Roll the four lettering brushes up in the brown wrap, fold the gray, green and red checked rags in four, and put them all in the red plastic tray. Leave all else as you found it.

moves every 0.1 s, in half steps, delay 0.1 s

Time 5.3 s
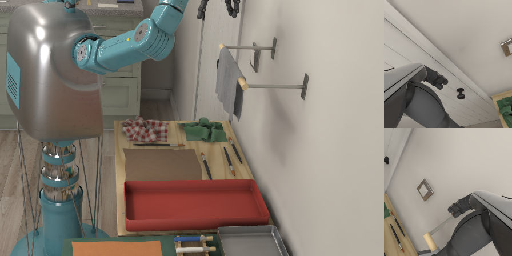C527 R525610653500600500587500550096t515488623i521606624m504606625e480618603 L499608741500600500413500450096t515512623i521394624m504394625e422595762

hold
B498497495
B491488483
B483477467
B475467452
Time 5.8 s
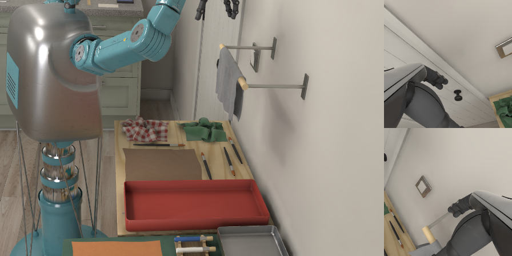C527 R522610641500600499589500545096t515488623i521606624m504606625e474618592 L500608731500600499411500455096t515512623i521394624m504394625e425595754

B469461441
B466457436
B466456435
B467459438
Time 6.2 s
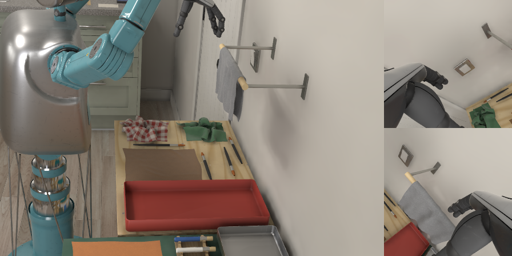C527 R504610592500600500596500527096t515488623i521606624m504606625e448618554 L500608684500600500404500473096t515512623i521394624m504394625e431595723

B471464445
B478472457
B486482472
B494493488
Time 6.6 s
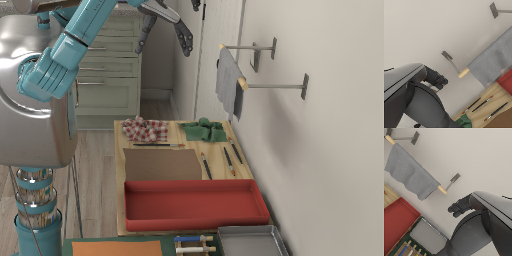C527 R485611560500600501599500514096t515488623i521606624m504606625e425618531 L494608652500600501401500486096t515512623i521394624m504394625e431595700

hold
hold
hold
hold
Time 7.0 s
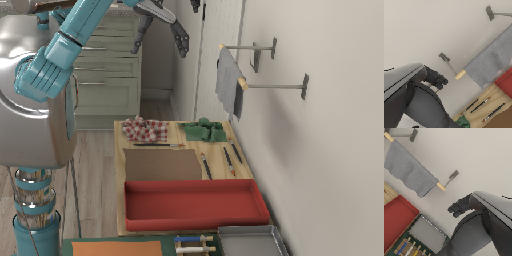C527 R486610561500600500599500514096t515488623i521606624m504606625e425618531 L495608653500600500401500486096t515512623i521394624m504394625e431595700

hold
hold
hold
R500502500 L500502500
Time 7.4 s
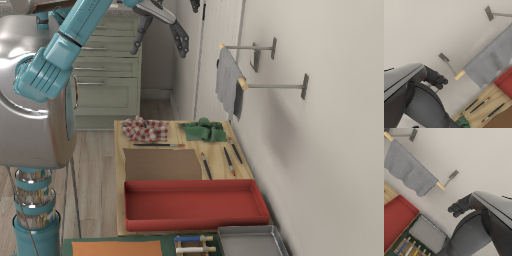C527 R486610561500600500599500513096t515488623i521606624m504606625e425618531 L495608652500600500401500487096t515512623i521394624m504394625e431595700

R501512498e519522501 L501512498e515522503
R503526499e532542502 L503526499e528544505
R507540500e535556505 L506542502e532556507
R506548502e532560502 L506550502e532560510
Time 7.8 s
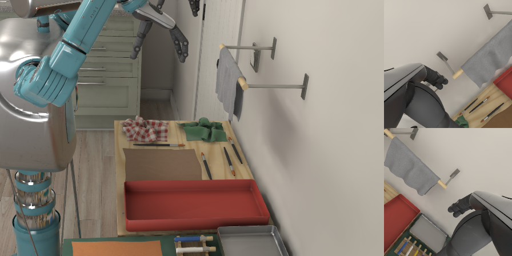C527 R486616560500600500599500513096t515488623i521606624m504606625e430626531 L495613652500600500401500487096t515512623i521394624m504394625e436603702

R502556501499500502500e519560496 L502556501e535566512
R500554500e508552496 L500552500499500502500e532562510
R500546500e503544495 L500546500e527556503
R500538500e504538498 L500540500e520550499
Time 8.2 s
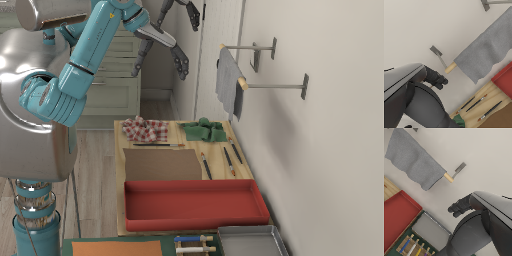C527 R487627560499600499599501513096t515488623i521606624m504606625e433638531 L496625652499600499401499487096t515512623i521394624m504394625e443616704

R500540500e504540498 L500542500502500501500e522552500
R500540500e504540498 L500540500e520548499
R500538500e502538497 L500538500e519548501
R500536500e501538498 L500538500e519548501
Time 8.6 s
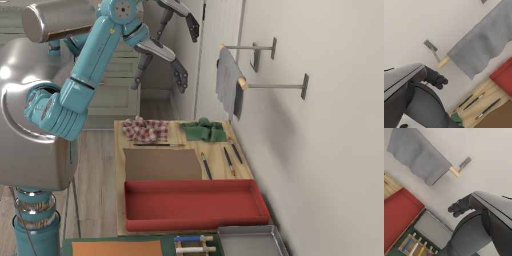C527 R487636560499600500599501513096t515488623i521606624m504606625e434647530 L496633652499600500401499487096t515512623i521394624m504394625e448627704

R500538500e501540498 L500540500e519546501
R500540500e501540498 L498538499e515540503
R498538499e501538498 L497536501e510534507
R496534499e503538499 L497534501e507530507
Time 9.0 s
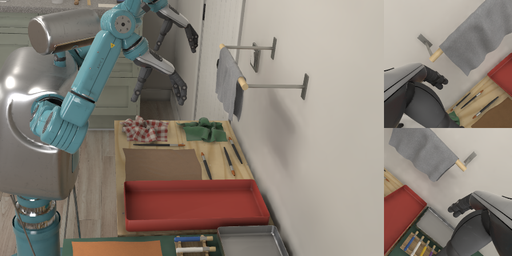C527 R487644560499600500599501513096t515488623i521606624m504606625e434655530 L495642652499600500401499487096t515512623i521394624m504394625e451636705

R497528501501500498500e506534502 L496528499501500498500e503528502
R502518501e508524503 L496514499e500518500
Le497506501
L496498499
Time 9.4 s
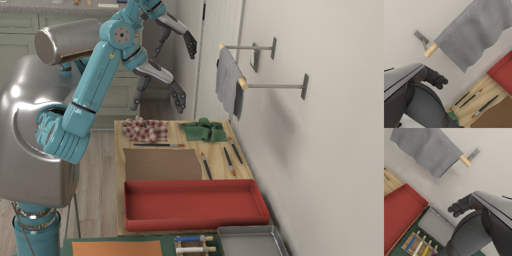C527 R487648560500600500599500513096t515488623i521606624m504606625e435660530 L495645652500600500401500487096t515512623i521394624m504394625e451639705

hold
hold
hold
R500502500
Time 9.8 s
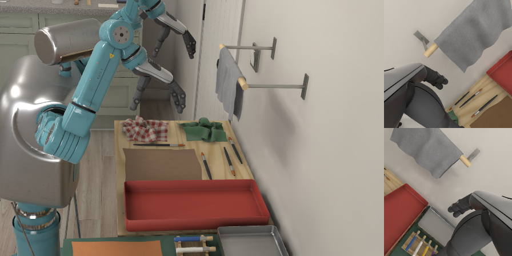C527 R487648560500600500599500513096t515488623i521606624m504606625e435660530 L494645652500600500401500487096t515512623i521394624m504394625e451639705

Li499500500m500513500
Li497500500m500539491
Li495500500m501557468
Li495500500m502548453
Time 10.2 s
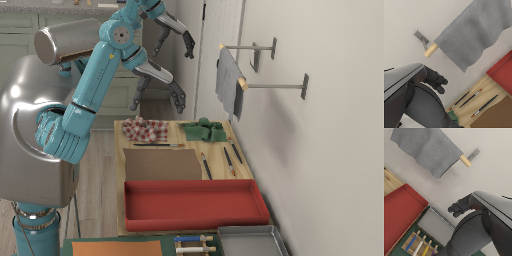C527 R486648560500600500599500513096t515488623i521606624m504606625e435660530 L494645652500600500401500487084t515512623i518394624m504431616e451639705

Lm502525458
Lm501507477
hold
hold
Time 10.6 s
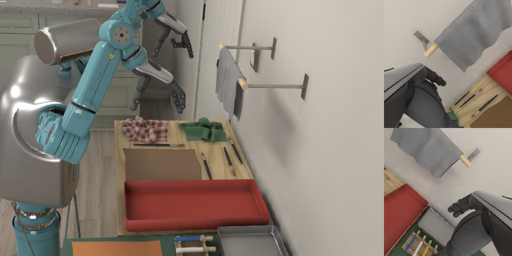C527 R486648560500600500599500513096t515488623i521606624m504606625e435660530 L494645652500600500401500487072t515512623i515395624m506457575e451639705

hold
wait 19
R501506503500498500500 L502510501t500498501i500508502
R499512504500494500500 L502520501t500492502i500514502e506504516
R500518507500492500500 L503530502t500489501i500516497e505504525
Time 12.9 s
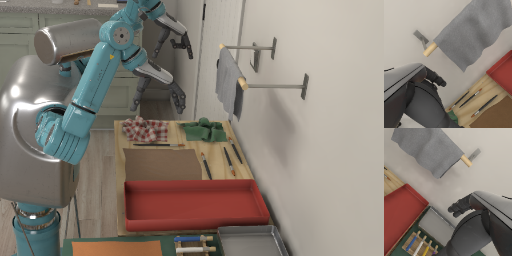C527 R486650561500600500599500515096t515488623i521606624m504606625e435661529 L495647652500600500401500487066t515510624i515402625m506457575e452640707

R500520507500490500500 L503538502t500487501i500512494e505504528
R501526510500488500500e509524494 L505546503t500490500i500510487e508506532
R501530513500486500500e510528492 L505554503i501511485e505506535
R501538513502484501500e506532492 L507562504t500498497i501511488e505506535
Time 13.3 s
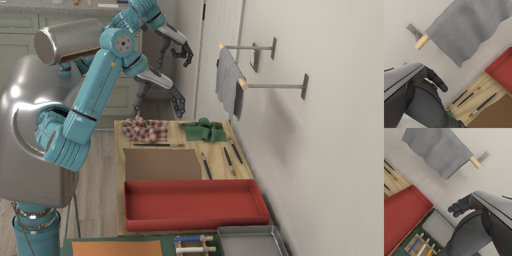C527 R487655563500600500597500524096t515488623i521606624m504606625e436666528 L495657653500600500401500487043t515496625i516419613m506457575e453641713

R500540514502482501500e499532490 L506570506t500496493i501510494e511514534
R500546517500480500500 L507578504t500490486i501509499e519526532
R502548518500478500500 L508584506497498501500t500489484i500505500e524534528
R502552518500478500500 L508588506t501489487i501505500e524536526
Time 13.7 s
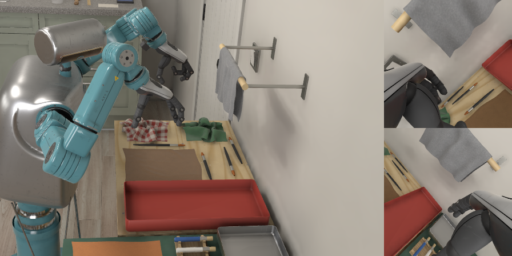C527 R487665567500600500592500538096t515488623i521606624m504606625e435673525 L497674654500600500401500486028t516487613i517431608m506457575e457646720

R499552519500478500500 L507590507500500500500t501491493
R499552519502478501500 L510588507t501491498
R501552520502478501500 L512586508t500498499
R501552520500476500500 L514586507t500494498i501507497m500500498
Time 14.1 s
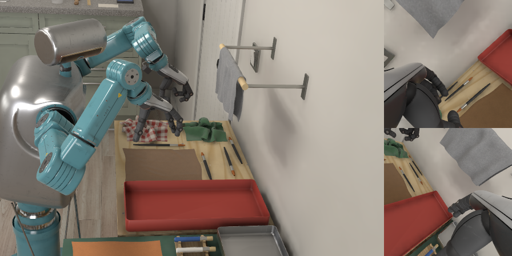C527 R487676571500600500585500553096t515488623i521606624m504606625e431679523 L499693656500600500401500486017t517477607i518433608m506457575e462654724

R502550518500476500500 L520586506t500499500i499500500m500500499
R500550517500478500500 L527582506t501497500m500499500e518540509
R501552520500478500500 L535578509i499499501m500500501e513538506
R501552520502476501500 L542574509t501493498i501507497m500500498e515542503
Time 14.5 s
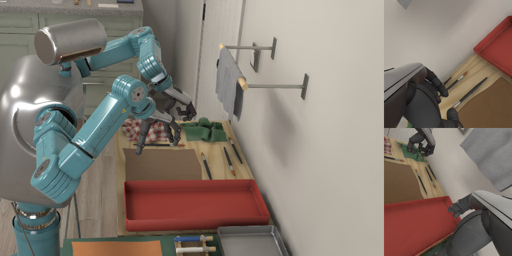C527 R487687575500600499574500567096t515488623i521606624m504606625e429684522 L505711657500600500401500486014t517475606i517434607m506456574e466663726

R502552518502476501500 L550574512500498500500t500499500i500499500m500500501e515546503
R500550517501478498500 L551570510t500499501m500500501e512540501
R499550519500478500500 L551568510e511540498
R500548517500480500500 L552562509e509538497
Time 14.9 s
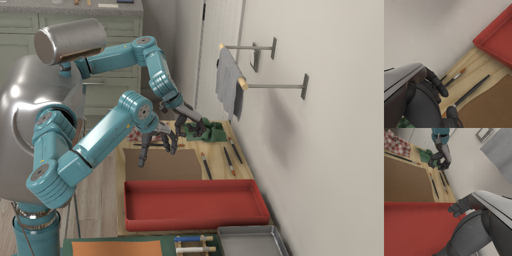C527 R487698579500600500561500579096t515488623i521606624m504606625e426687521 L516727659500600500401500485012t517472606i517434607m506457574e469673726

R500544517500482500500 L548558508e508536496
R500538514500484500500 L540552508
R501532513500484500500 L534544506
R501528510500486500500 L530538506
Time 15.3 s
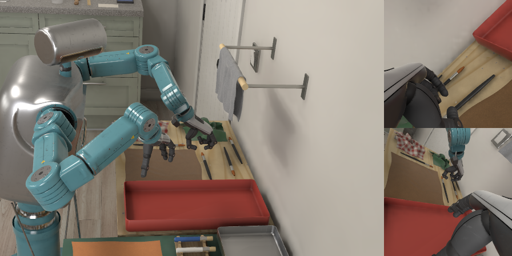C527 R487707583500600500551500586096t515488623i521606624m504606625e426688521 L525738661499600500401499485012t517472607i517433607m506457574e470680724

R499524509500490500500 L525532505
R500518507500492500500 L519524503
R501512506 L515518503
R501506503500498500500
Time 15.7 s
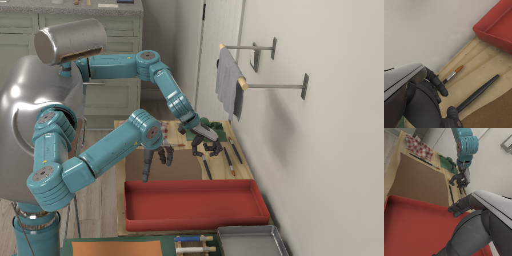C527 R487711584500600500545501589096t515488623i521606624m504606625e426688521 L530744662500600500401500485012t517472607i517433607m506457574e471684723

R500502500 L502504501
hold
hold
L502508501
L502518504
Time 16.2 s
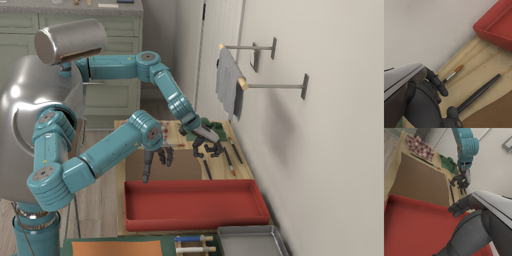C527 R487711584500600500545501589096t515488623i521606624m504606625e426688521 L530744662500600500401500485012t517472607i517433607m506457574e471685723

L500528507
L502532508
L502530508
L501522506e499506504
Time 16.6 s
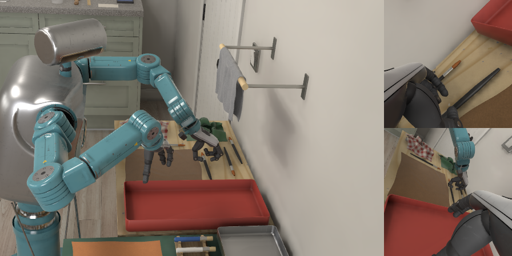C527 R487711584500600500545501589096t515488623i521606624m504606625e426688521 L530750663500600500401500485012t517472607i517433607m506457574e471689724

L501512503e499500502
Le499498502
hold
hold
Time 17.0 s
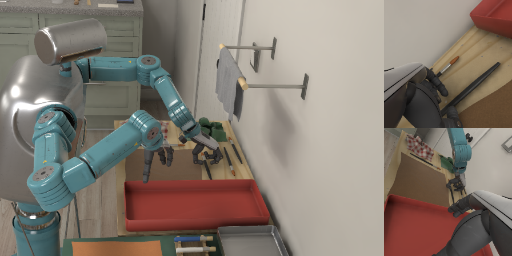C527 R487711584500600500545501589096t515488623i521606624m504606625e426689521 L530753664500600500401500485012t517472607i517433607m506457574e471689724

L500500500
hold
L500502500
L500504500
hold
L500502500
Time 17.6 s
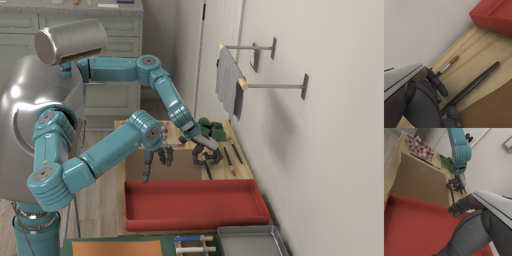C527 R487711584500600500545501589096t515488623i521606624m504606625e426689521 L530753664500600500401500485012t517472607i517433607m506457574e471689724

L500504500
hold
L500502500
L500502500
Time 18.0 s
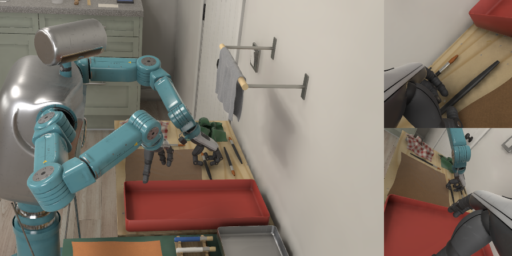C527 R487711584500600500545501589096t515488623i521606624m504606625e426688521 L530754664500600500401500485012t517472607i517433607m506457574e471689724

hold
L500502500
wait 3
Lt500495500i500505501
hold
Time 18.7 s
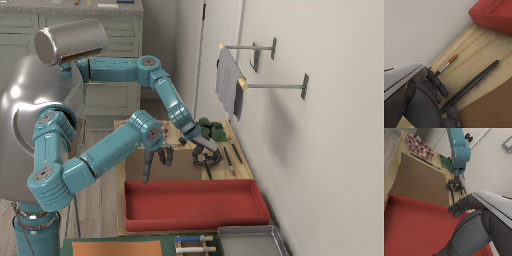C527 R487711584500600500545501589096t515488623i521606624m504606625e426688521 L530754664500600500401500485012t517472607i517433607m506457574e471689724

hold
Li501506500
Li501506499
Lt500499499i501506499
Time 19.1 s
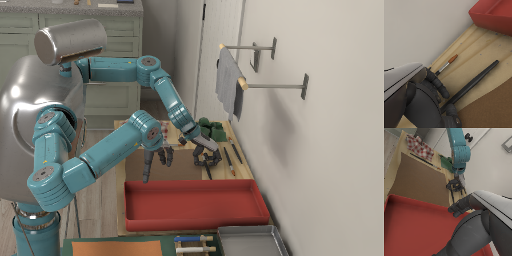C527 R487711584500600500545501589096t515488623i521606624m504606625e426689521 L530754664500600500401500485004t517467607i518439609m506457574e471689724

Lt500498500i500506500
Lt500497500i500505500
Lt500497500i500505500
Lt500501499i500501499
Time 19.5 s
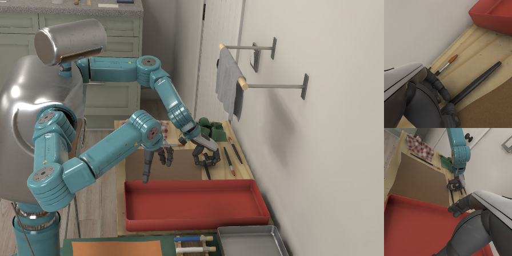C527 R487711584500600500545501589096t515488623i521606624m504606625e426688521 L530754664500600500401500485000t517466607i519445609m506457574e471689724

Lt501499498i501503498m500500498
L500504500t501498498i501503497m500500497
Li501503498m500500497
Lt500497499i500503499m500500497
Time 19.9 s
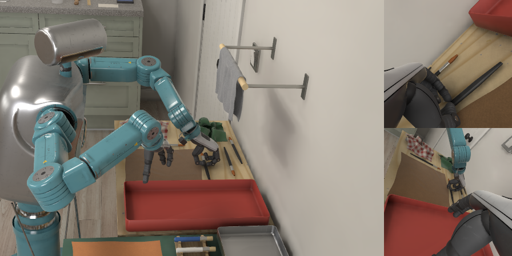C527 R487711584500600500545501589096t515488623i521606624m504606625e426688521 L530754664500600500401500485000t518465605i519447607m506457572e471689724

Lm500500497
Li500502500m500500497
Lt500498500m500500497
Lm500500497
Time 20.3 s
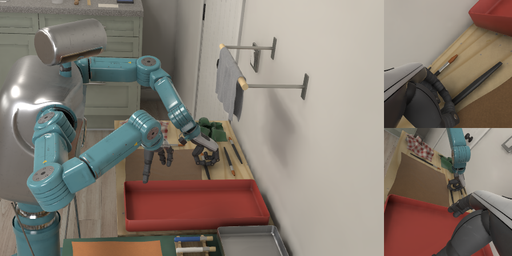C527 R487711584500600500545501589096t515488623i521606624m504606625e426688521 L530754664500600500401500485000t518463605i520450606m506457569e471689724

Lt500498500i500501500m500500497
Lt500498500
Li500502500m500499498
hold
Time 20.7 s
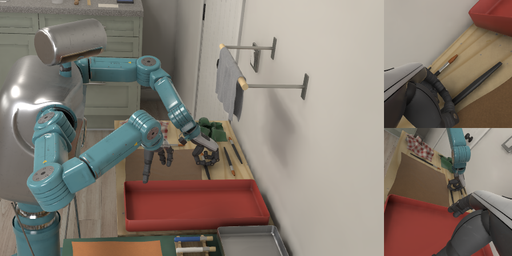C527 R487711584500600500545501589096t515488623i521606624m504606625e426688521 L530754664500600500401500485000t518462605i520450606m506456565e471689724

Lt500498500
Lt500497500
hold
hold
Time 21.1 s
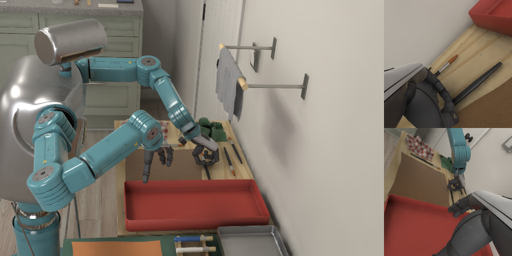C527 R487711584500600500545501589096t515488623i521606624m504606625e426688521 L530754664500600500401500485000t517462605i520451606m506456565e471689724

L500498500
L499492502
L502484501t501497499
R500500500 L500478500
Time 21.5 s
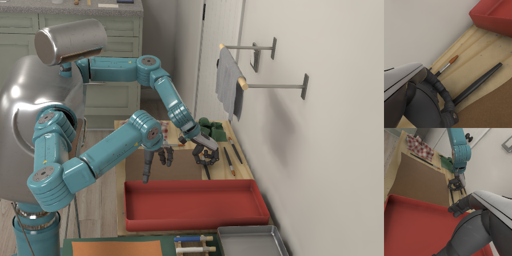C527 R487711584500600500545501589096t515488623i521606624m504606625e427689521 L530752664500600500401500485000t517462606i519450607m506456565e471688724

L500478500
L500486500
hold
hold
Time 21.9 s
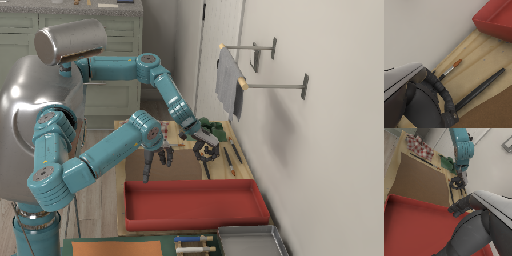C527 R487712584500600500545501589096t515488623i521606624m504606625e426689521 L530749664500600500401500485000t518461606i519450607m506456565e471687724

L500500500
Lt500502500i499496500m500500502
Lt500508502i499488501m500500504
Lt500510501i498484501m500501508
Lt499510502i498487501m500501507
Lt500506501
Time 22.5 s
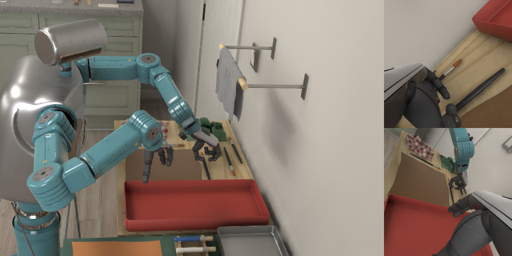C527 R487712584500600500545501589096t515488623i521606624m504606625e427689521 L530749664500600500401500485009t518470607i518436608m506457571e471687724

Lt500503500m500500503
Lt500501499
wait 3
L500502500
L500504500
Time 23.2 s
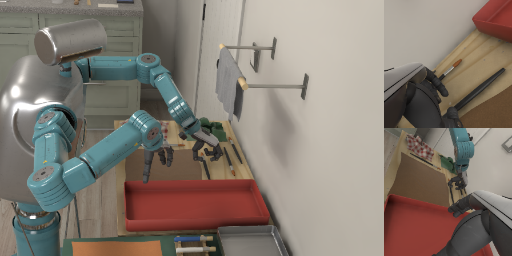C527 R487712584500600500545501589096t515488623i521606624m504606625e426689521 L530749664500600500401500485013t517473607i517433608m506457574e471687724

L500506500
L500508500
L500510500
L500512500
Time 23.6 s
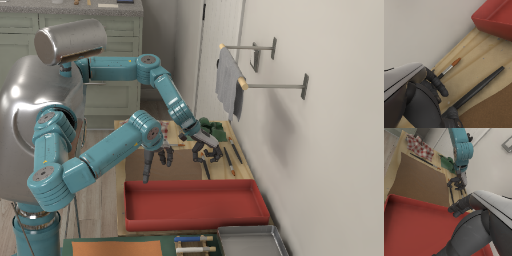C527 R487712584500600500545501589096t515488623i521606624m504606625e426689521 L530751664500600500401500485013t517473607i517433608m506457574e471688724

L500512500
L500512500
L500512500
L500512500
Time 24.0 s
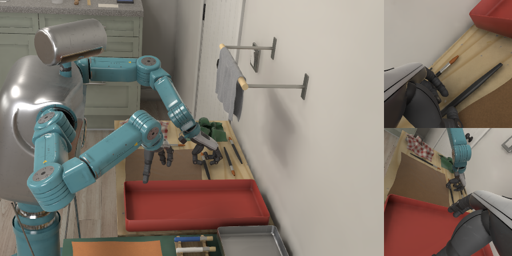C527 R487712584500600500545501589096t515488623i521606624m504606625e426689521 L530754664500600500401500485013t517473607i517433608m506457574e471690724

L500510500
L499510502
L499510502
L502510501
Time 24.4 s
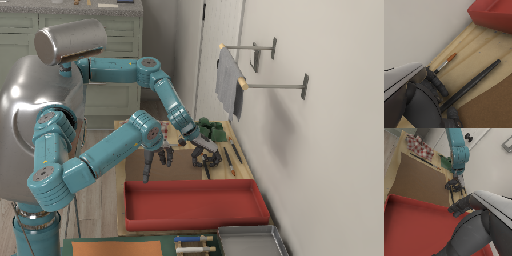C527 R487711584500600500545501589096t515488623i521606624m504606625e426688521 L530756664500600500401500485013t517473606i517433608m506457574e471691724

L500500500
Li500499500
hold
hold
